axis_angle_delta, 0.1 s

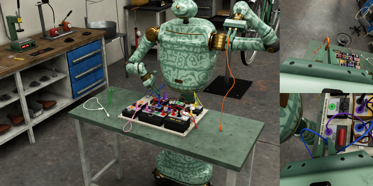R 259 -102 938, -21 53 -82, 95 31 -4, 12. L 348 388 1384, 78 -1 -63, 0 -100 2, 11. Base. Camera 1938 888 1877, -75 -51 -43, -54 84 -5

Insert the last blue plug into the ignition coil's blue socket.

right position: 0.0 -0.1 -0.7; rotation: -0.07 0.99 -0.09 0.4; gripper: 0.0
left position: 0.0 0.0 0.0; gripper: 0.0
base: 0.0 0.0 0.0
